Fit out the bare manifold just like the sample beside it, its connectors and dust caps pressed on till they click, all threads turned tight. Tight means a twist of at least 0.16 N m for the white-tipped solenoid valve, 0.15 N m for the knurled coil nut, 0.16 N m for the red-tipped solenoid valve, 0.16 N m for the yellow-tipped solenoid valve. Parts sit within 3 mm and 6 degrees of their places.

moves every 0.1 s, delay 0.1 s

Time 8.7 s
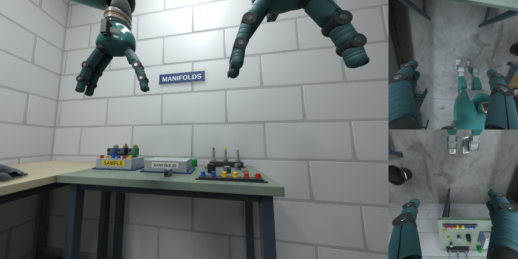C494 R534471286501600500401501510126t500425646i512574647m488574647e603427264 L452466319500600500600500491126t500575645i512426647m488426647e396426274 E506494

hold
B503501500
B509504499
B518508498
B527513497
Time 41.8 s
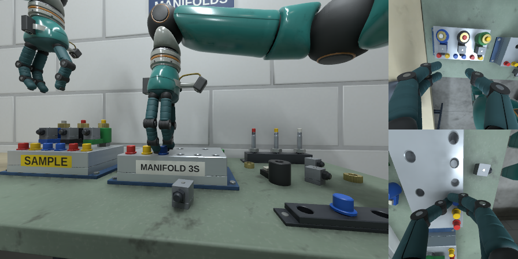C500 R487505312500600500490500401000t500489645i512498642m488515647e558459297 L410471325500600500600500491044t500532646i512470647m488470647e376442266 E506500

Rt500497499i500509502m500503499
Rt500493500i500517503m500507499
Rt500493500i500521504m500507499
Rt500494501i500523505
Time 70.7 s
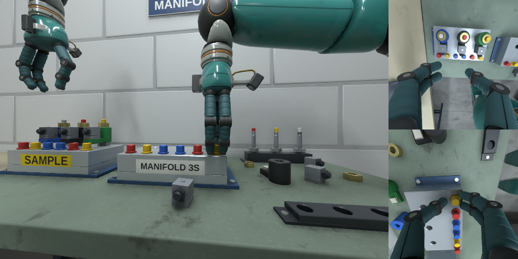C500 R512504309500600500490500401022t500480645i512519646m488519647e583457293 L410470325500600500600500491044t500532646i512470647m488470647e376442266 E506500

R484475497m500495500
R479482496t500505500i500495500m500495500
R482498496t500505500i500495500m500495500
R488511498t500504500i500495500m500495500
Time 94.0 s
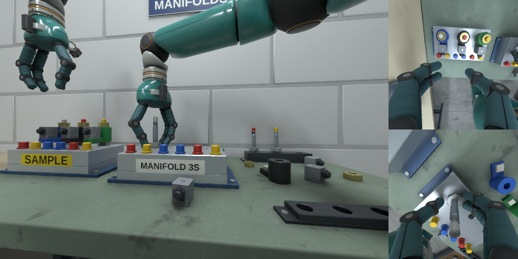C500 R476506329500600500562500579034t500474645i512526647m488525647e541448293 L410470325500600500600500491044t500532646i512470647m488470647e376441265 E506500

R501500500500443500500e502504501
R501500500500443500500
R501500500500444500500
R501500501500444500500e500504501
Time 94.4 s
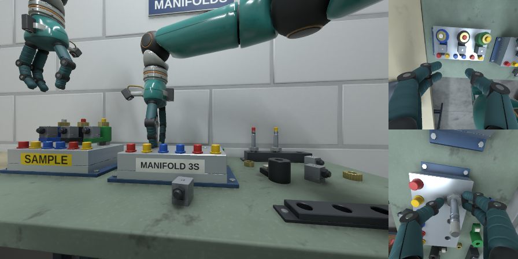C500 R477505329500600500470500596034t500474645i512526647m488525647e542451294 L410470325500600500600500491044t500532646i512470647m488470647e377441266 E506500

R501500501500443500500
R501500501501443500500e501502501
R501501501501444500500
R500500501500444500500
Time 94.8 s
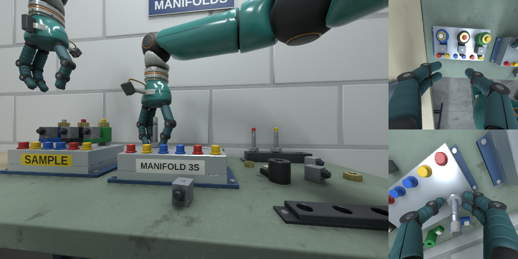C500 R477506330500600500409500541034t500474645i512526647m488525647e542453294 L410470325500600500600500491044t500532646i512470647m488470647e376441265 E506500

R500500501500443500500e500502500
R500500501501443500500
R499500501501443500500
R499500501500444500500
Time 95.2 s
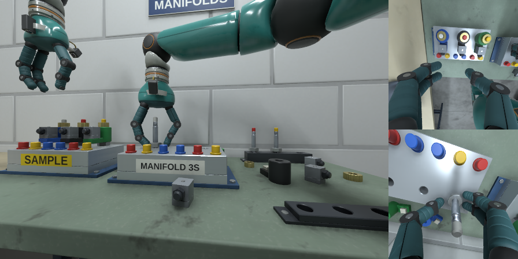C500 R477506330500600500409500457034t500474645i512526647m488525647e542454294 L410470325500600500600500491044t500532646i512470647m488470647e376441265 E506500

R499500501500444500500e497501500
R499500500500443500500
R499500500501443500500
R499500500501446500500t500505500i500495500m500494500
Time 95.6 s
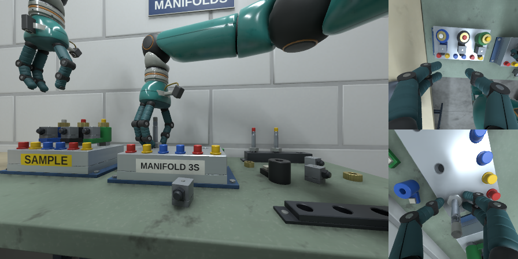C500 R477505330500600500463500407034t500474645i512526647m488525647e541455294 L410470325500600500600500491044t500532646i512470647m488470647e376441265 E506500

R499500500500453500500e500500499
R499500500500464500500t500505500i500495500m500494500
R500500500500481500500t500505500i500495500m500499500
R500500500500494500500t500505500i500495500
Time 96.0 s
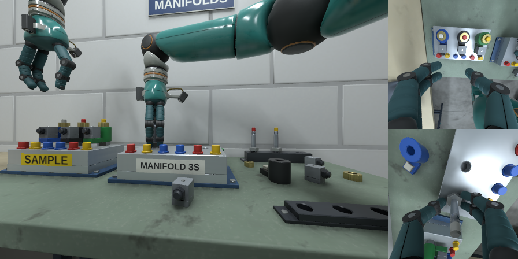C500 R476505330500600500531500405025t500479645i512521647m488521647e541456294 L410470325500600500600500491044t500532646i512470647m488470647e376441266 E506500

R500500501t500499500i500495500
R500500500500504500500t500503499i500497499m500495499
R501500500500516500500t500509497i500494497m500490497
R501500501500531500500t500513495i500491496m500489496
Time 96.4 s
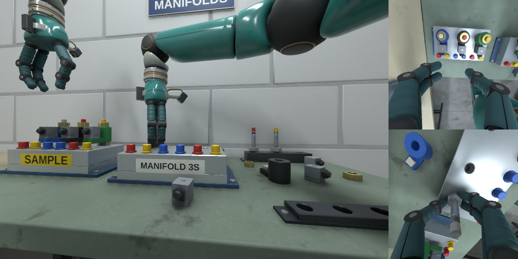C500 R476505330500600500534500406022t500480646i512519647m488521647e541456294 L410470325500600500600500491044t500532646i512470647m488470647e376441266 E506500

R501500501500544500500t500510496i500493497m500491497e501497500
R501500500500553500500i500493498m500490497
R501500500500556500500t500510497i500492498m500489497
R501500500499557500500t500511496i500491497e502495499
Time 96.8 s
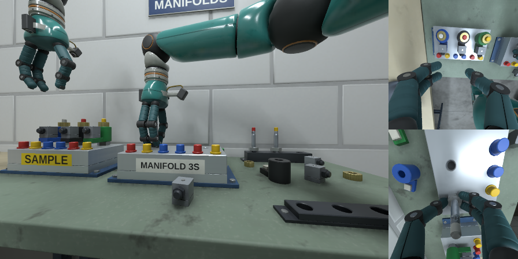C500 R477505330500600500463500407019t500482645i512518646m488520647e542455295 L410470325500600500600500491044t500532646i512470647m488470647e377441266 E506500

R501499500499557500500m500488496
R500499500500557500500t500512495i500490497m500487496
R500500500500556500500t500513495
R500499500499557500500e500495499
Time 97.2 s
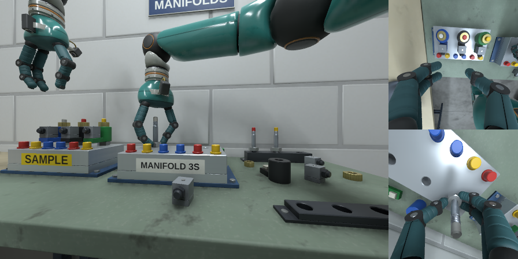C500 R477505330500600500410500457019t500482645i512518646m488520647e542454294 L410470325500600500600500491044t500532646i512470647m488470647e377441266 E506500

R500499500499557500500
R500500500500557500500
R500500500500557500500
R500499500499557500500e499494498 Le500500500
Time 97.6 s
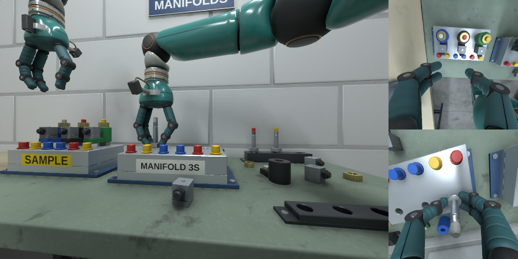C500 R477506329500600500413500549019t500482645i512517646m488519647e542453294 L410470325500600500600500491044t500532646i512470647m488470647e376441266 E506500

R500499500499556499500
R500500500500556499500
R500500500500557500500e498494499
R500499500499557500500
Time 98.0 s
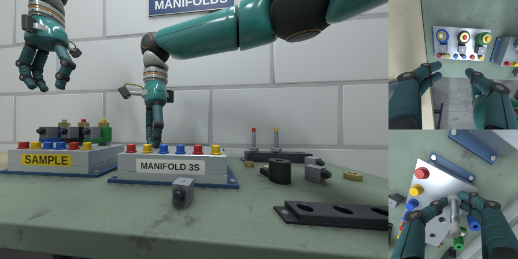C500 R476506329500600500480500598019t500482645i512517646m488519647e542450293 L410470325500600500600500491044t500532646i512470647m488470647e377441265 E506500

R500499500499557500500
R500500500500557500500
R500500500500557500500e497492498
R500499500499557500500
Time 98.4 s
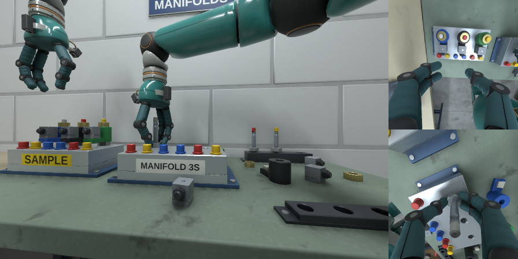C500 R476506329500600500552500586019t500482645i512517646m488519647e541449293 L410470325500600500600500491044t500532646i512470647m488470647e377441265 E506500

R500499501499557500500
R500499501499555500500t500510496i500494498m500491497
R500499500500546500500t500503499i500498499m500497499e498494498
R500499500500536500500t500499500i500501500m500501500
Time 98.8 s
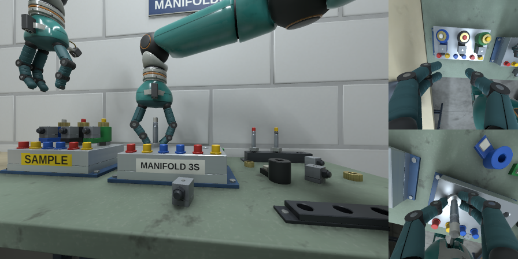C500 R476506330501600500600499509019t500481645i512517646m488519647e540446292 L410470325500600500600500491044t500532646i512470647m488470647e376441265 E506500

R500499500500520501500t500498500i500503500m500502500
Rt500497500i500504500m500503500
Rt500496500i500505500m500504500
Rt500495500i500506500m500505500
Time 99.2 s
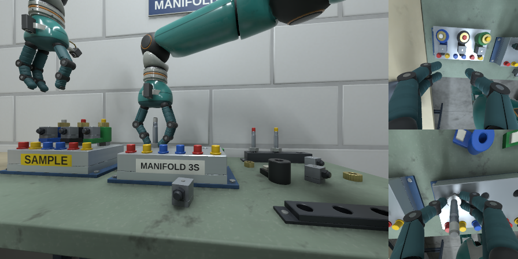C500 R476505330500600500599500484024t500479646i512520647m488522647e540445292 L410470325500600500600500491044t500532646i512470647m488470647e376441265 E506500

Ri500504500m500502500
R500501500500497499500
R500501500500485500500
R500500499500471500500
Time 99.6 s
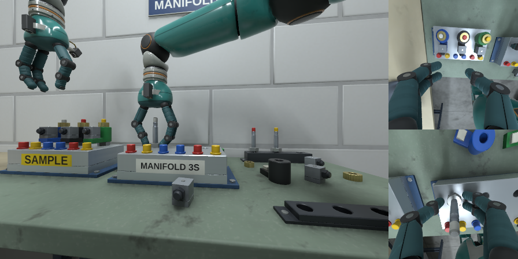C500 R476506330500600500599500489034t500474646i512525647m488525647e540446292 L410470325500600500600500491044t500532646i512470647m488470647e376441265 E506500

R500500499500458500500e501501500
R500500499501450500500
R500500499501447500500
R501500499500446500500
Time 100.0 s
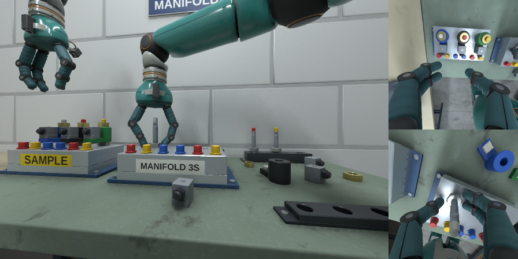C500 R476505329500600500590500543034t500474646i512525647m488525647e540447292 L410470325500600500600500491044t500532646i512470647m488470647e376441265 E506500

R501500499500446500500e502506502
R501500500500446500500
R501500500500446500500e501503501
R501500500501445500500 Le500502502
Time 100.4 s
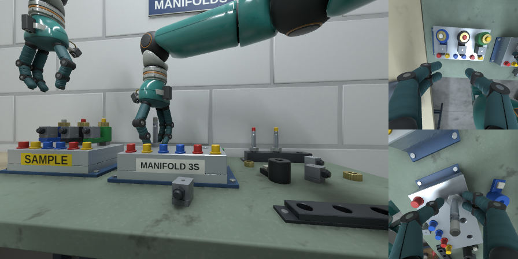C500 R476505329500600500520500598034t500474646i512525647m488525647e541450293 L410470325500600500600500491044t500532646i512470647m488470647e376441265 E506500

R501500500501445500500
R502501500500446500500e502505502
R501500501500446500500
R501500501500446500500
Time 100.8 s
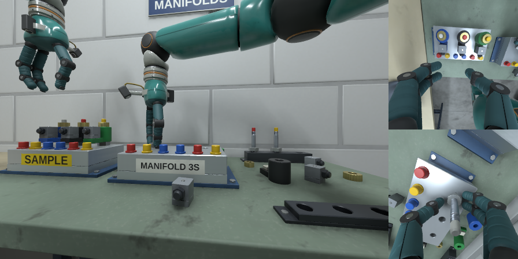C500 R477506329500600500450500587033t500474646i512525647m488525647e542451294 L410470325500600500600500491044t500532646i512470647m488470647e376442266 E506500

R500501501500446500500e500503501
R500500501500446500500
R500499501501446500500
R500500501501445500500e501501500
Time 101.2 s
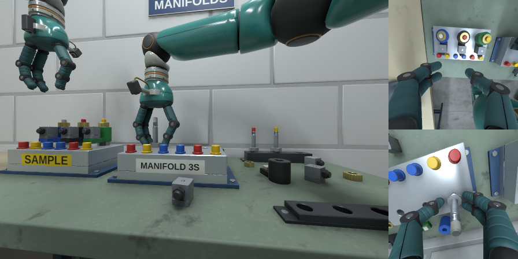C500 R477505330500600500403500524033t500474646i512525647m488525647e542453294 L410470325500600500600500491044t500532646i512470647m488470647e376442266 E506500

R500501501500445500500
R499500501500448500500t500505500i500495500m500494500
R499501500500456500500
R500500500500466500500t500505500i500495500m500494500
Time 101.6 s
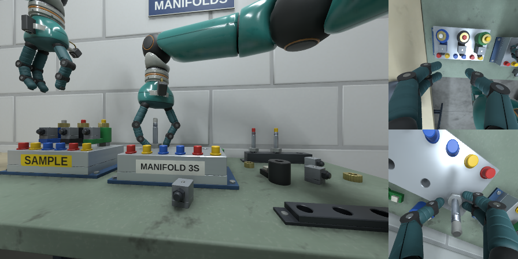C500 R477506330500600500416500446032t500475646i512524647m488524647e542455294 L410470325500600500600500491044t500532646i512470647m488470647e376442266 E506500

R500500500500482500500t500505500i500499500m500499500
Rt500505500
R501500501500499500500t500501499i500499499m500498499
R501500500500503500500t500510496i500490497m500489496
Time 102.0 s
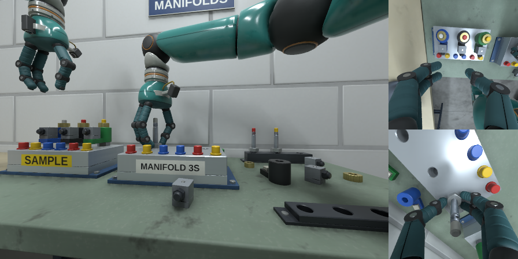C500 R477506330500600500437500422023t500481646i512521647m488521647e541456294 L410470325500600500600500491044t500532646i512470647m488470647e376442266 E506500

R500500500500517500500t500520491i500482494m500480493e502496499
R501500500500533500500t500526487i500479492m500476490
R501499500500546500500t500522489i500483494m500479492
R501499500500555500500t500524488i500483493m500477491
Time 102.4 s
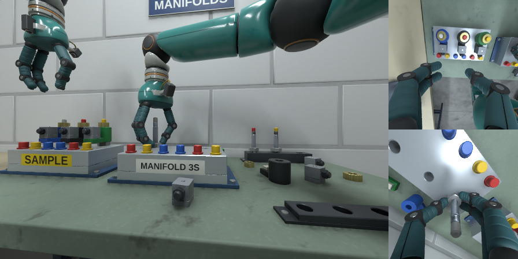C500 R477506330500600500420500440018t500483645i512518646m488519647e542455295 L410470325500600500600500491044t500532646i512470647m488470647e376442266 E506500

R500499500500558500500t500521490i500485494m500479492e501494499
R500499500499558500500t500523489i500483494m500477491
R500499500499559500500t500525488i500482493m500476491
R500499500500559499500m500476490e500495499
